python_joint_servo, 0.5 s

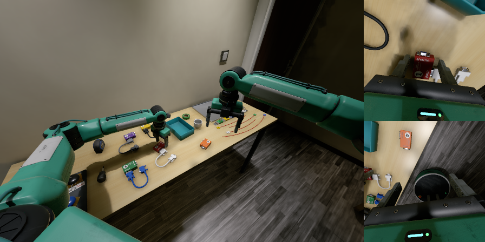R joints 99 14 -87 85 98 -96 71, 601 12 246, 0 0 -100, 0 -100 0, 110. L joints 69 53 -77 96 77 -87 24, 604 325 32, 0 0 -100, -31 -95 0, 64. Torso joints 593. Camera 138 31 598, 75 27 -60, 34 -94 0
right.servo_j([1.723, 0.253, -1.510, 1.480, 1.707, -1.681, 1.241])
right.gripper.move(0.110)
left.servo_j([1.200, 0.920, -1.338, 1.674, 1.341, -1.525, 0.417])
left.gripper.move(0.064)
torso.move(0.593)

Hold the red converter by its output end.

left.servo_j([1.179, 0.918, -1.343, 1.664, 1.326, -1.503, 0.416])
